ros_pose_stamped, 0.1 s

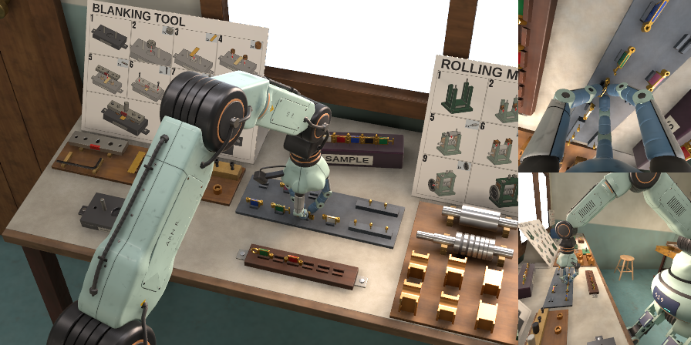R 501 -219 834, -1 1 -100, 99 -15 -1, 9, tips 0 -13 146, 10 6 146, -11 6 147. Camera -641 -396 2171, 67 16 -73, 18 -98 -5
pose: {position: {x: 0.5009, y: -0.2188, z: 0.8337}, orientation: {x: -0.758, y: -0.652, z: 0.000, w: 0.005}}
gripper: {position: 0.0090}
thumb: {thumb_x: 0.0000, thumb_y: -0.0125, thumb_z: 0.1463}
index: {index_x: 0.0105, index_y: 0.0064, index_z: 0.1462}
middle: {middle_x: -0.0110, middle_y: 0.0063, middle_z: 0.1466}

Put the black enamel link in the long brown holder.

pose: {position: {x: 0.5009, y: -0.2188, z: 0.8298}, orientation: {x: -0.758, y: -0.652, z: 0.000, w: 0.005}}
gripper: {position: 0.0032}
thumb: {thumb_x: 0.0000, thumb_y: -0.0111, thumb_z: 0.1462}
index: {index_x: 0.0075, index_y: 0.0044, index_z: 0.1462}
middle: {middle_x: -0.0070, middle_y: 0.0033, middle_z: 0.1466}
